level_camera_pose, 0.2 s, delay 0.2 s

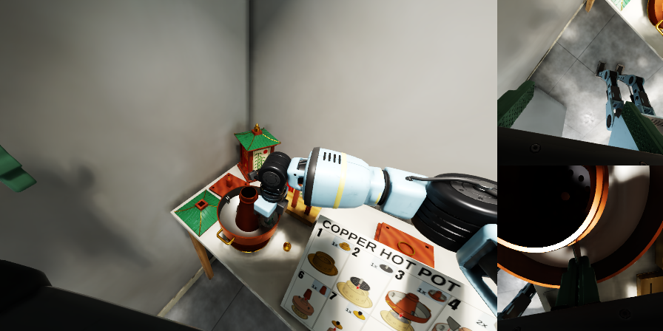R 65 465 312, 0 100 1, 61 -1 79, 1. L -355 147 168, 0 100 0, 98 0 -20, 110. Base. Camera 613, 0 62 79, 100 0 0
R516616328500600501561499579001 L411537292500600500598500480110 B500500500

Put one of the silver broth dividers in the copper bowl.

R516619328500600501561499579000
